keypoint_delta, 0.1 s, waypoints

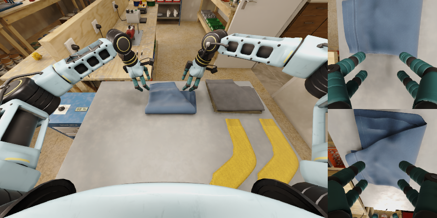R 121 390 435, -25 96 11, -3 10 -99, 54, tips 19 -36 131, 19 35 131, -19 36 131, -19 -35 131. L -99 389 434, 26 96 12, 3 11 -99, 55, tips 19 35 131, 19 -35 131, -19 -35 131, -19 35 131. Base. Head 0 55. Camera 662, 0 82 57, 100 0 0

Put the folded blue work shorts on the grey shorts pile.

R495524460524506495527506504t500500500i500500500m500501500r500500500 L532525461473504504475505495t500500500i500500500m500500500r500501500 B500500500 E503499
